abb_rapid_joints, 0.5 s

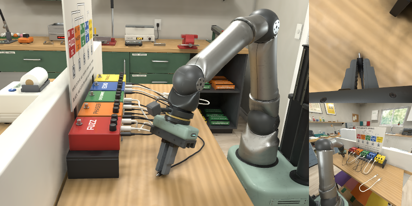R joints -39 15 2 99 0 46 0, 463 360 18, 26 22 -94, 65 -76 0, 10. Torso joints 335. Camera 536 941 409, -7 -93 -35, -100 7 3
MoveAbsJ [-39.0,15.2,1.6,99.1,-0.5,45.8,0.2], vmax, fine, tool0;
g_MoveTo 9.7;
Set_torso [334.9];

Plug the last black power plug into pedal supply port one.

MoveAbsJ [-38.3,10.9,1.0,92.8,-0.9,56.3,2.2], vmax, fine, tool0;
g_MoveTo 0.2;
